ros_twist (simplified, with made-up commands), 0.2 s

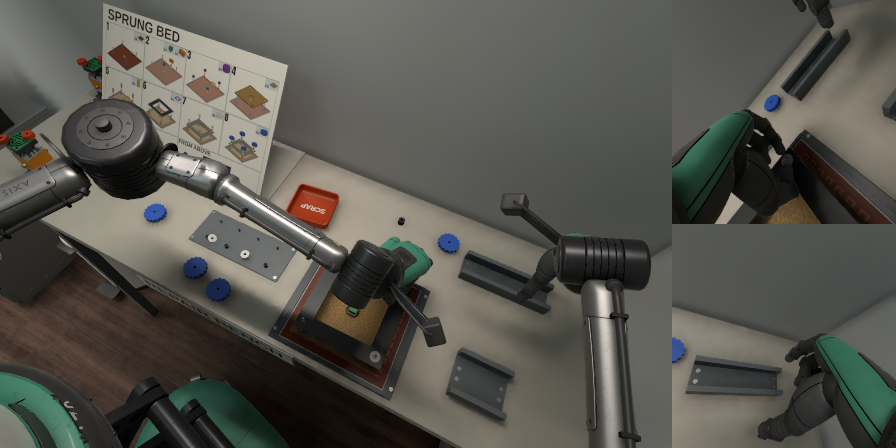R 667 -317 107, 0 0 -100, 98 -19 0, 58, tips 15 -3 124, 15 97 125, 6 44 74, -10 40 66, -22 39 60. L 537 -153 37, 5 0 -100, -99 11 -5, 6, tips 18 -32 106, 18 -60 108, 6 -45 64, -10 -41 58, -22 -41 52. Base. Camera 257 -211 603, 45 34 -83, 65 -76 4

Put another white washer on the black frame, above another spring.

right_twist: {linear: {x: 0.000, y: 0.000, z: 0.000}, angular: {x: 0.00, y: 0.00, z: 0.00}}
right_gripper: {position: 0.058}
right_thumb: {thumb_x: 0.000, thumb_y: 0.000, thumb_z: 0.000}
right_index: {index_x: 0.000, index_y: 0.000, index_z: 0.000}
right_middle: {middle_x: 0.000, middle_y: 0.000, middle_z: 0.000}
right_ring: {ring_x: 0.000, ring_y: 0.000, ring_z: 0.000}
right_little: {little_x: 0.000, little_y: 0.000, little_z: 0.000}
left_twist: {linear: {x: 0.000, y: 0.000, z: 0.000}, angular: {x: 0.00, y: 0.00, z: 0.00}}
left_gripper: {position: 0.014}
left_thumb: {thumb_x: -0.005, thumb_y: 0.021, thumb_z: 0.003}
left_index: {index_x: -0.005, index_y: -0.028, index_z: 0.000}
left_middle: {middle_x: 0.000, middle_y: 0.005, middle_z: 0.025}
left_ring: {ring_x: 0.000, ring_y: 0.005, ring_z: 0.019}
left_little: {little_x: -0.002, little_y: 0.003, little_z: 0.019}
cmd_vel: {linear: {x: 0.000, y: 0.000}, angular: {z: 0.00}}
